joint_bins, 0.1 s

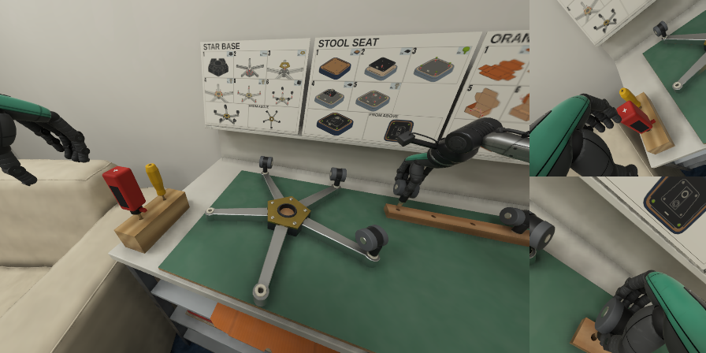R joints 119 67 -107 84 76 -61 41, 632 -426 111, -3 4 -100, 95 -32 -4, 41, tips 16 18 124, 22 75 125, 4 74 125, -12 74 121, -28 70 109. L joints 134 88 -87 112 96 -86 15, 462 364 283, -1 -1 -100, -98 20 1, 62, tips 15 -8 124, 21 -85 126, 4 -85 125, -12 -86 122, -27 -88 109. Torso joints 171. Base. Head 0 20. Camera 193 0 433, 84 0 -54, 0 -100 0

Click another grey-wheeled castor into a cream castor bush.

130 138 129 147 112 133 138 71 127 128 127 128 128 128 128 128 128 128 128 128 128 128 128 128 128 128 128 128 128 128 164 128 128 128 128 128 128 128 128 128 128 128 128 128 128 128 128 128 128 128 128 128
